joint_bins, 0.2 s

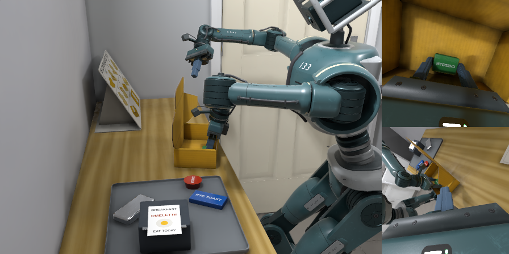R joints 105 73 -99 86 -39 76 -41, 482 -309 1038, 14 76 -63, 80 -46 -38, 0. L joints 92 -1 -109 94 -105 72 -79, 410 -81 818, 26 0 -96, 1 -100 1, 62. Torso joints 338. Base. Camera 317 1197 1425, 11 -92 -38, -99 -12 -1

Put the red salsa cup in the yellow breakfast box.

128 128 128 128 128 128 128 0 137 131 136 132 137 135 125 143 128 128 128 128
